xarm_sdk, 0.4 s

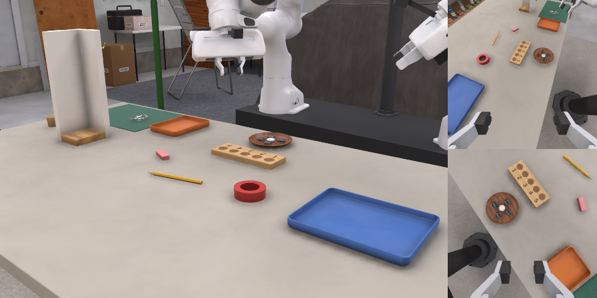R 595 -93 175, 25 40 -88, 87 -50 2, 29. L 570 361 239, 34 -67 -66, -89 -47 1, 80. Camera 1465 752 366, -66 -67 -32, -71 71 -2
right.set_servo_cartesian([594.6, -93.3, 175.4, 178.8, -28.2, 60.7])
right.set_gripper_position(309)
left.set_servo_cartesian([569.8, 360.6, 239.0, 179.4, -48.6, -61.8])
left.set_gripper_position(850)

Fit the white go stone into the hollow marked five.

right.set_servo_cartesian([588.6, -14.4, 118.7, 179.5, -26.9, 68.4])
right.set_gripper_position(315)
left.set_servo_cartesian([569.9, 360.7, 238.9, 179.3, -48.6, -61.8])
